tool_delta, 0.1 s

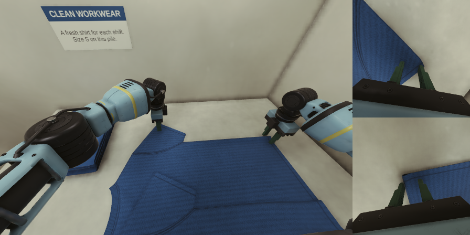R 424 458 358, 0 100 -1, 10 -1 -99, 36. L -86 460 433, 0 100 -1, -11 1 99, 37. Base. Head -6 43. Camera 487, 0 68 73, 100 0 0

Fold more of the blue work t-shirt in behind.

R501501510 L499500509500500500500 B500500500 E501500
